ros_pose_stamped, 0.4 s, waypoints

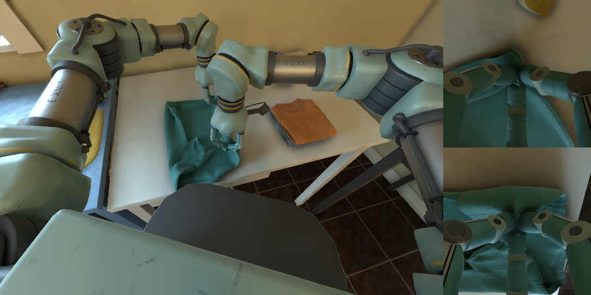R 405 78 861, 0 0 -100, -100 2 0, 3, tips 0 -10 146, 8 5 145, -8 4 145. L 627 193 824, 3 -6 -100, 48 -87 7, 4, tips 0 11 145, 8 -4 144, -9 -5 145. Base. Head 14 54. Camera 97 20 1282, 56 14 -82, 25 -97 0
right_pose: {position: {x: 0.4049, y: 0.0779, z: 0.8608}, orientation: {x: -0.700, y: 0.714, z: 0.000, w: 0.003}}
right_gripper: {position: 0.0029}
right_thumb: {thumb_x: 0.0000, thumb_y: -0.0097, thumb_z: 0.1457}
right_index: {index_x: 0.0079, index_y: 0.0050, index_z: 0.1450}
right_middle: {middle_x: -0.0081, middle_y: 0.0045, middle_z: 0.1450}
left_pose: {position: {x: 0.6265, y: 0.1929, z: 0.8239}, orientation: {x: 0.968, y: 0.248, z: 0.008, w: 0.036}}
left_gripper: {position: 0.0044}
left_thumb: {thumb_x: 0.0000, thumb_y: 0.0111, thumb_z: 0.1446}
left_index: {index_x: 0.0084, index_y: -0.0039, index_z: 0.1436}
left_middle: {middle_x: -0.0089, middle_y: -0.0053, middle_z: 0.1446}
base: {forward: 0.0000, left: 0.0000, turn_left: 0.000}
head: {pan: 0.251, tilt: 0.948}

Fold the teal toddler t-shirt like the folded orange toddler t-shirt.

right_pose: {position: {x: 0.3946, y: 0.0979, z: 0.8847}, orientation: {x: -0.700, y: 0.714, z: 0.003, w: -0.001}}
right_gripper: {position: 0.0000}
right_thumb: {thumb_x: 0.0000, thumb_y: -0.0056, thumb_z: 0.1435}
right_index: {index_x: 0.0026, index_y: 0.0017, index_z: 0.1422}
right_middle: {middle_x: -0.0039, middle_y: 0.0024, middle_z: 0.1426}
left_pose: {position: {x: 0.6220, y: 0.1991, z: 0.8329}, orientation: {x: 0.966, y: 0.247, z: 0.018, w: 0.072}}
left_gripper: {position: 0.0000}
left_thumb: {thumb_x: 0.0000, thumb_y: 0.0081, thumb_z: 0.1435}
left_index: {index_x: 0.0049, index_y: -0.0029, index_z: 0.1427}
left_middle: {middle_x: -0.0053, middle_y: -0.0033, middle_z: 0.1428}
head: {pan: 0.248, tilt: 0.948}
